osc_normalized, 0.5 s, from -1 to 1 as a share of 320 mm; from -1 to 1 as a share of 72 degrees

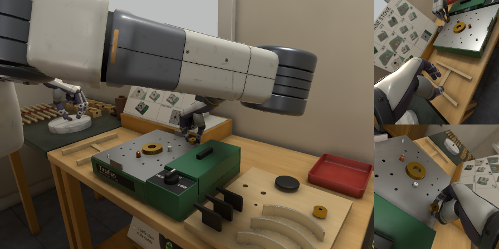R 573 -202 862, 0 0 -100, 18 98 0, 9, tips 10 30 124, 17 62 125, 7 45 63, -10 43 56, -22 41 51. L 473 187 932, 0 0 -100, -64 77 0, 24, tips 15 -27 124, 24 -67 126, 6 -67 125, -10 -41 66, -21 -39 59. Base. Camera -119 -509 1186, 85 40 -34, 41 -91 -3

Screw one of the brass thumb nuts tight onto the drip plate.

[0.001, 0.002, 0.000, 0.006, -0.001, -0.067, 1.00, -0.043, -0.103, 0.067, -0.017, 0.081, 0.054, 0.000, 0.000, 0.000, 0.000, 0.000, 0.000, 0.000, 0.000, 0.000, 0.000, 0.000, 0.000, 0.000, 0.000, 0.000, 0.49, 0.000, 0.000, 0.000, 0.000, 0.000, 0.000, 0.000, 0.000, 0.000, 0.000, 0.000, 0.000, 0.000, 0.000, 0.000, 0.000, 0.000, 0.000]
